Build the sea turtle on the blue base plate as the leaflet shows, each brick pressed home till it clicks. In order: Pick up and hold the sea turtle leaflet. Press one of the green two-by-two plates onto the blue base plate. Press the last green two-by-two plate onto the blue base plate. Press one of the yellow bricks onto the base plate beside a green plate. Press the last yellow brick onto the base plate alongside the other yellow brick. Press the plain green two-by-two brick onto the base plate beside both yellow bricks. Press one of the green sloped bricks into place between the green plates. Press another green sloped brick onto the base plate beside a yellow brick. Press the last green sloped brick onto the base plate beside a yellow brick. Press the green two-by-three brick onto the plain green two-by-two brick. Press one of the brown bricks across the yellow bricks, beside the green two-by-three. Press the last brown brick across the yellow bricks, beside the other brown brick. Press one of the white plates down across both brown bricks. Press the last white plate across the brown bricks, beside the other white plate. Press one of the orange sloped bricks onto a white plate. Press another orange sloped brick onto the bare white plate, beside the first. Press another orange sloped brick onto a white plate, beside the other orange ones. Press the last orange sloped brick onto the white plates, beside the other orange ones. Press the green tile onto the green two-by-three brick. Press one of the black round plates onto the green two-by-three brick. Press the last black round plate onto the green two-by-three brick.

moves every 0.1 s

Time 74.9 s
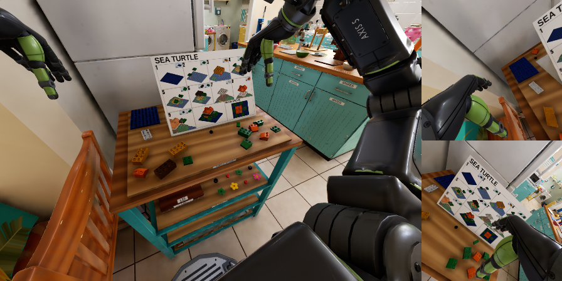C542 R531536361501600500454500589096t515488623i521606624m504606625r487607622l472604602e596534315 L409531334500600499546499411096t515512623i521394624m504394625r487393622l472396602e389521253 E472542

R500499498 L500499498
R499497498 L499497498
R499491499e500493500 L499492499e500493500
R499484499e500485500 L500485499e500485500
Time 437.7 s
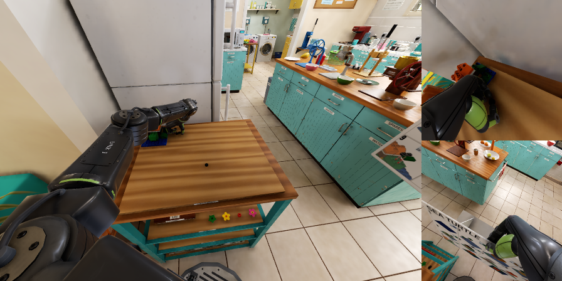C541 R658518282465591522593532517000t514540624i519553625m504553625r487552621l473551609e618518222 L449628409500600500595500469008t517470606i518436608m506456575r490460566l479461560e438561334 E524541

Lt500495500i500505500
hold
Li500505500
Lt500502500i500501500
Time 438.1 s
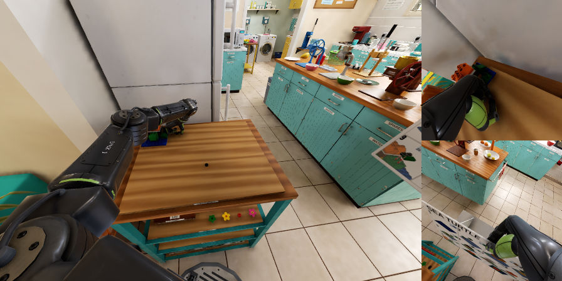C541 R658518282465591522593532517000t514540624i519553625m504553625r487552621l473551609e618518222 L449627409500600500595500469003t517466607i518440608m506456574r490460566l479461560e438561334 E524541

Lt501499498i501503498m500500499r500500499l500500499
Lt501498498i501504498m500500497r500500497l500500497
Lt501497498i501504498
Lt500496498i500505498m500500497r500500497l500500497
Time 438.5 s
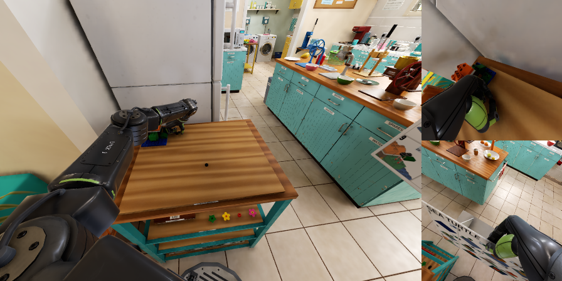C541 R658518282465591522593532517000t514540624i519553625m504553625r487552621l473551609e618518222 L449627409500600500595500469003t518467606i519441608m506456572r490460563l479461557e438561334 E524541

Lt500495498m500500497r500500497
Lt500496498m500500497r500500497l501499498
Li501505498m500500497r500500497l501499498
Lm500500497l501499498
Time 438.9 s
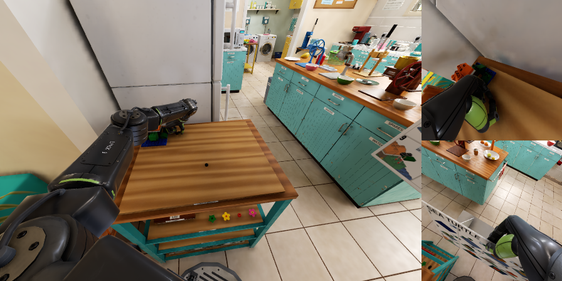C541 R658518283465591522593532517000t514540624i519553625m504553625r487552621l473551609e618518222 L449627409500600500595500469003t518467606i518441608m506456568r491460560l479460554e438561334 E524541

Lm500500497r499499498l500499498
L499494498
L499484497m500499498r500499498l500499499e497487500
L498470494500497500500e495483501
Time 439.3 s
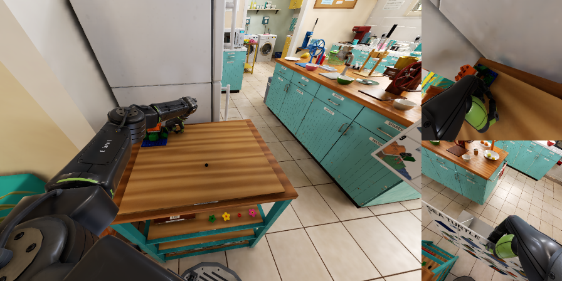C541 R658518282465591522593532517000t514540624i519553625m504553625r487552621l473551609e619518222 L449623408500600500595500470004t518467606i518441608m506455565r490459558l479459552e437559334 E524541

L497459487500491501500e495479500
L489459482499486502500m500500499r499499499l500500499
L476465479499484502500t500495498i501506497
L464476479499484502500t500494497i501507496m500500499r500499499
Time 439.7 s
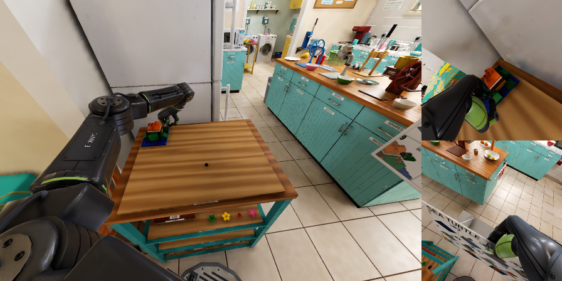C541 R658518282465591522593532517000t514540624i519553625m504553625r487552621l473551609e618518223 L442607401497600500599503489004t518467606i518441608m506455564r490458557l478458551e431550333 E524541

L456484480499484502500t500493497i501508496r500499499
L457490483499486501500t501492496
L465494486499489501500t501493496m500500499
L476499490499493501500t500496498i501505498r500499499
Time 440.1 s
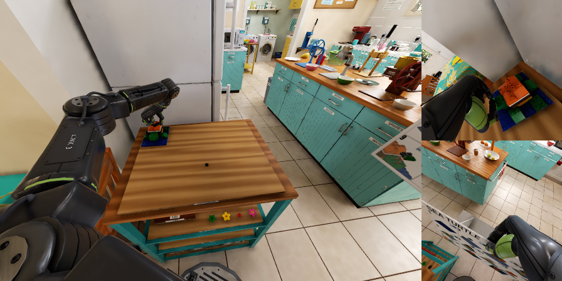C541 R658518283465591522593532517000t514540624i519553625m504553625r487552621l473551609e619518223 L426604395495600498600505508004t518467607i518441608m507455563r490457556l478458551e420548329 E524541

L487504494r500499500
L495505497m500500501
L498503499
hold
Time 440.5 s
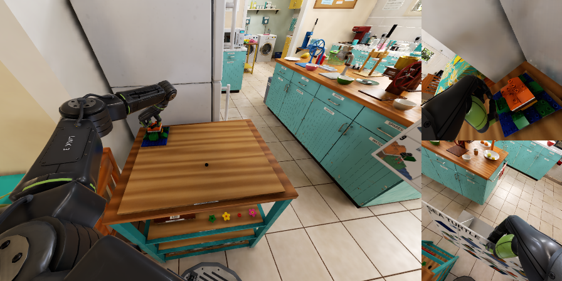C541 R658518283465591522593532517000t514540624i519553625m504553625r487552621l473551609e618518223 L424605394495600497599505510004t517467607i518441608m506455563r490457556l478458551e418549329 E524541

hold
hold
L500505499502500497500
L500510500503500495500
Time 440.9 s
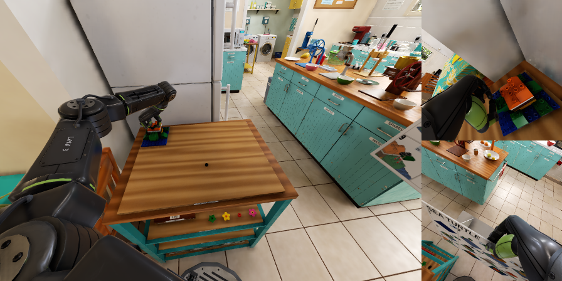C541 R658518283465591522593532517000t514540624i519553625m504553625r487552621l473551609e618518223 L424607394498600499600502510004t517467607i518441608m506455564r490457556l478458551e417550328 E524541

L499511500502500496500
L499510499501500498500
L499510499
L500509499
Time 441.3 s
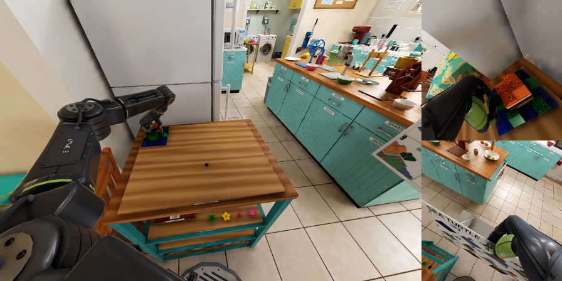C541 R658518283465591522593532517000t514540624i519553625m504553625r487552621l473551609e618518223 L424612394500600500600500510004t517467607i518441608m506455564r490457556l478458551e416552328 E524541

L500506499
L499503499
hold
hold
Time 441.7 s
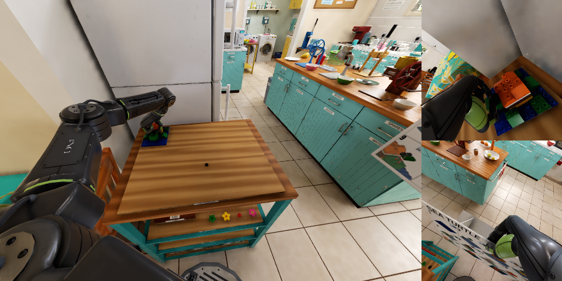C541 R658518283465591522593532517000t514540624i519553625m504553625r487552621l473551609e618518223 L424613394500600500600500510004t517467607i518441608m506455564r490457556l478458551e416553328 E524541

hold
hold
L500499499
L500501499
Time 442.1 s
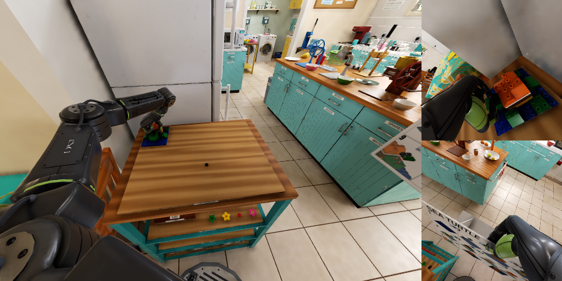C541 R658518283465591522593532517000t514540624i519553625m504553625r487552621l473551609e618518223 L424613394500600500600500510004t517467607i518441608m506455564r490457556l478458551e416553328 E524541

L500502499
L499502499
Le502496500
L499500498
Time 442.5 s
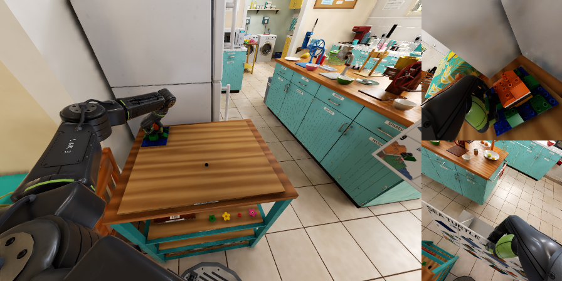C541 R658518283465591522593532517000t514540624i519553625m504553625r487552621l473551609e618518223 L424615394500600500600500510004t517467607i518441608m506455564r490457556l478458551e416552328 E524541

hold
L499500499
hold
hold
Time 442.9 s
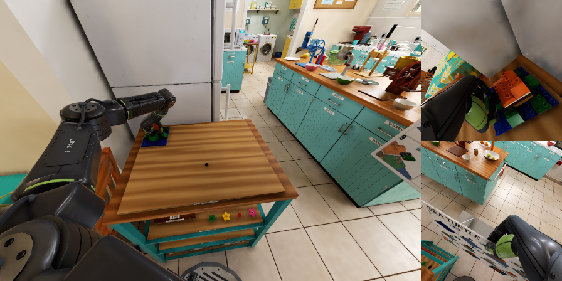C541 R658518283465591522593532517000t514540624i519553625m504553625r487552621l473551609e618518223 L424615394500600500600500510004t517467607i518441608m506455564r490457556l478458551e416552328 E524541

hold
Lt500498499i500502499
Lt501500500i500501500
Lt500503501i500498500
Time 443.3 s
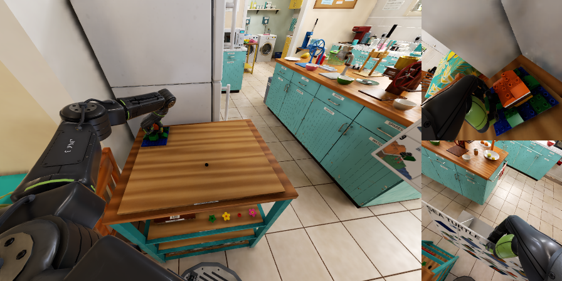C541 R658518283465591522593532517000t514540624i519553625m504553625r487552621l473551609e618518223 L424615394500600500600500510004t518467607i518441608m506455564r490457556l478458551e416552328 E524541

L499498499t500505501i500496500
Lt500503500i500495500m500501502r500501502l500501501
Lm500501505r500502503
Lt500499499m500500506r500503504l501502505
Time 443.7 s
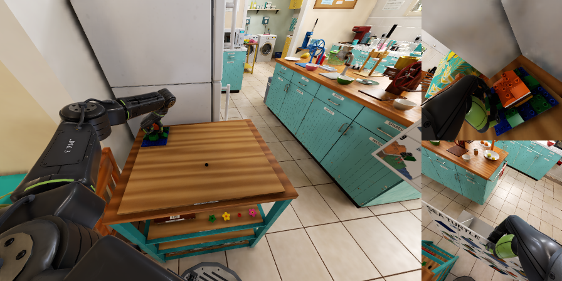C541 R658518283465591522593532517000t514540624i519553625m504553625r487552621l473551609e618518223 L424614394500600500600500509009t518471607i518436608m506456567r490459559l478460552e416552328 E524541

Lm500500506r500501506l501501504
L499497499m500500505r500501505
L499493499m500501504r500500504l500500502
L500492499
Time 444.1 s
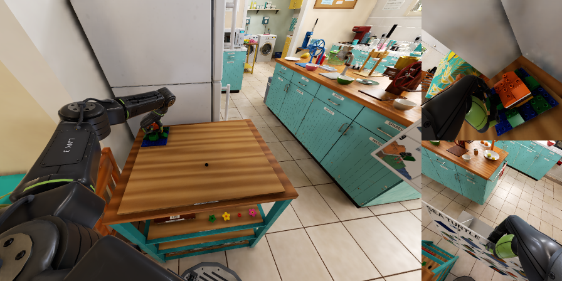C541 R658518283465591522593532517000t514540624i519553625m504553625r487552621l473551609e618518223 L424613394500600500600500510009t518470606i518436608m506456573r490460564l479460556e416552328 E524541

L500495499i499500499m500500501r500500502l500500502
Ll500500502
L499499499
hold
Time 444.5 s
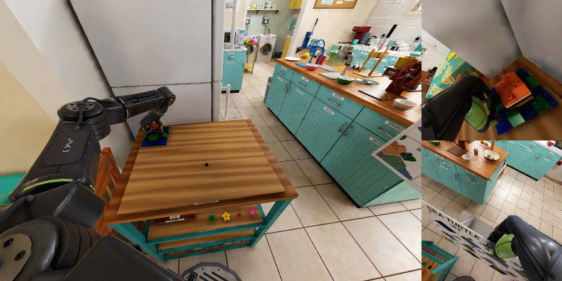C541 R658518283465591522593532517000t514540624i519553625m504553625r487552621l473551609e618518223 L424612394500600500600500510009t518470606i518436608m507457574r490460566l478461559e416551328 E524541

L501498499t500495500i501505500
L504498498
L505498498i501505500
Lt500498500i500505500
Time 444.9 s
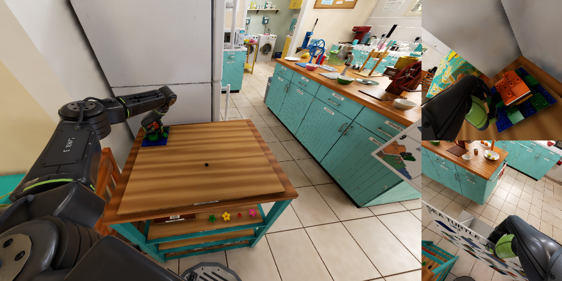C541 R658518283465591522593532517000t514540624i519553625m504553625r487552621l473551609e618518223 L426612394500600500600500510002t518466606i519441608m507457574r490460566l478461559e416551328 E524541

Li500505500
Lt500498500i500505500
Lt500498500i501505500
Lt500497500
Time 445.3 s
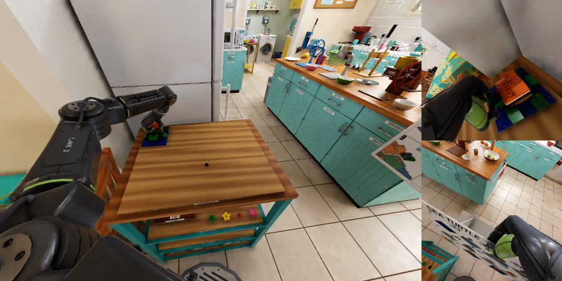C541 R658518283465591522593532517000t514540624i519553625m504553625r487552621l473551609e618518223 L426612394500600500600500510000t518464607i519447608m507457574r490460566l478461559e416551328 E524541

Lt500497500
Lt500496500
L499500499t500495500
Lt500499499i500501499
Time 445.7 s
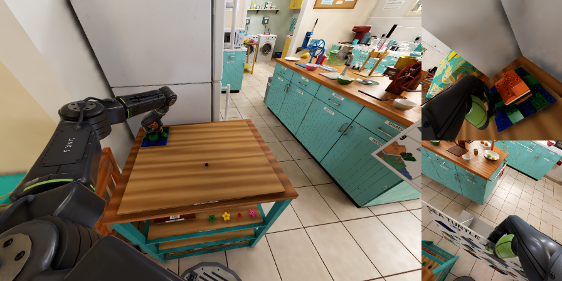C541 R658518283465591522593532517000t514540624i519553625m504553625r487552621l473551609e618518223 L426612394500600500600500510000t517460607i519448608m507457574r490460566l478461559e416551328 E524541

L499501499t500498498i500504498m500500499r500500498l501500499
Lm500500497r500500497l501500498
Lm500500497r500500497l500500497
L500500499m500500497r500500497
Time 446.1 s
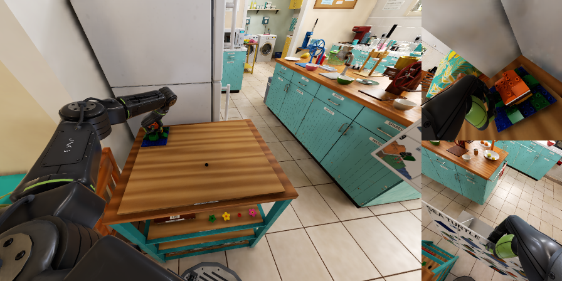C541 R658518283465591522593532517000t514540624i519553625m504553625r487552621l473551609e618518223 L426613394500600500600500510000t517460606i519449608m507456571r490460563l479461557e416551328 E524541

Lm500500497r500499498l500499498
L499501499r500499498
hold
Li501502499
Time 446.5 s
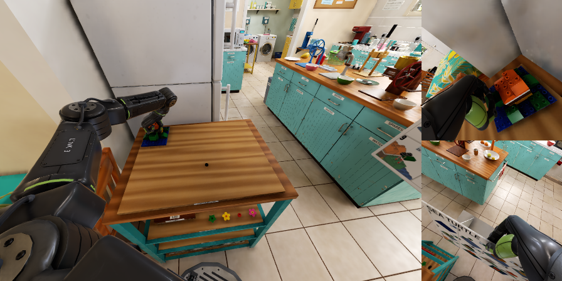C541 R658518283465591522593532517000t514540624i519553625m504553625r487552621l473551609e618518223 L426613394500600500600500510000t517460606i519449608m507456569r490459561l479460555e416552328 E524541

L498500498
Lt500498499i500501499
L499501498
hold
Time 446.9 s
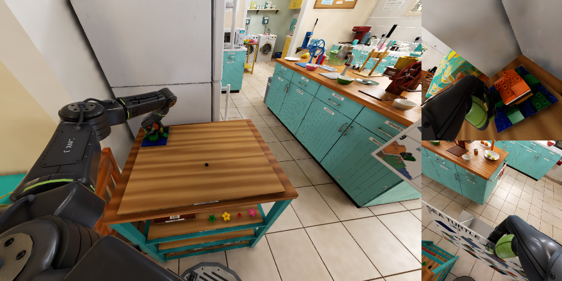C541 R658518283465591522593532517000t514540624i519553625m504553625r487552621l473551609e618518223 L426614393500600501600500510000t517460606i519449607m507456569r490459561l479460555e416552328 E524541

L499501499
L499501499499500500500
L499500499t501499499
hold
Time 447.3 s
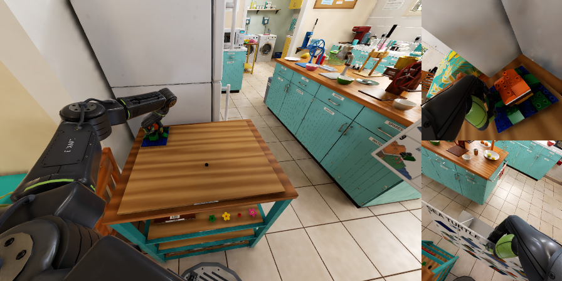C541 R658518283465591522593532517000t514540624i519553625m504553625r487552621l473551609e618518223 L425614393500600500600500510000t517461606i519449607m507456569r490459561l479460555e416552328 E524541

hold
L499502499
L499504499
L500505499
